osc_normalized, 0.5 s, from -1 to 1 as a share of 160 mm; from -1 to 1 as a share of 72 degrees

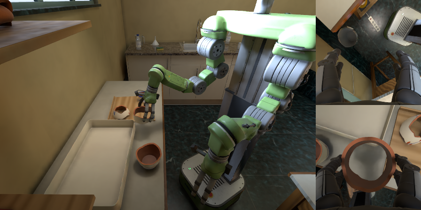R 497 -226 144, 31 -6 -95, -17 -99 1, 113, tips 20 -65 147, 18 65 147, -18 64 147, -18 -65 147. L 463 269 146, 0 -1 -100, -94 -33 0, 126, tips 18 74 147, 18 -74 147, -18 -74 147, -18 74 147. Base. Camera 773 451 701, -39 -73 -57, -88 48 -1

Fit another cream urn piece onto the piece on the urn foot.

[0.276, 0.777, 0.034, -0.001, 0.005, 0.274, -0.56, -0.008, -0.003, 0.002, 0.006, -0.002, 0.001, 0.006, 0.001, 0.001, 0.006, 0.000, 0.002, 0.001, 0.002, -0.001, 0.000, 0.000, 0.000, -1.00, 0.000, 0.000, 0.000, 0.000, 0.000, 0.000, 0.000, 0.000, 0.000, 0.000, 0.000, 0.000, 0.000, 0.000, 0.000]
